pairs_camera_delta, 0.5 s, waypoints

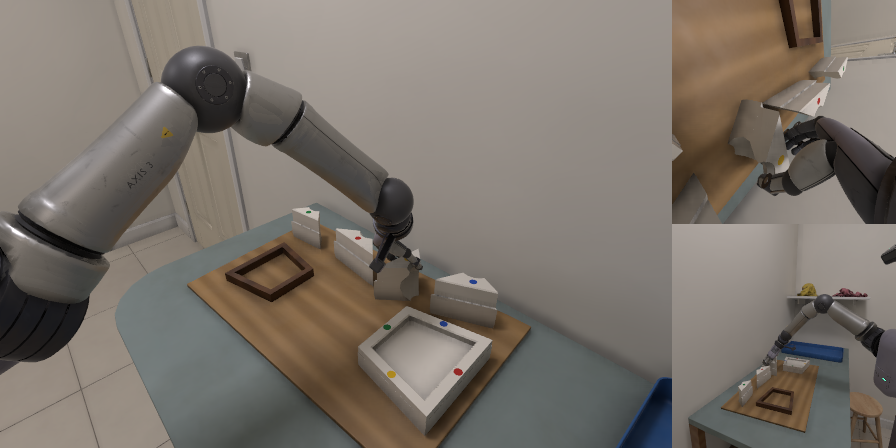R 133 71 755, 62 62 48, -50 -15 85, 48, tips 13 9 105, 18 69 106, 3 70 105, -10 70 102. Base. Camera 531, -5 -86 -50

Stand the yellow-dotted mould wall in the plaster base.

position x=+0 y=+3 z=+2 grip=-16 thumb thumb_x=+0 thumb_y=+12 thumb_z=+0 index index_x=+0 index_y=-11 index_z=+0 middle middle_x=+0 middle_y=-12 middle_z=+0 ring ring_x=+0 ring_y=-12 ring_z=+0 | base forward=+0 left=+0 turn_left=+0.0
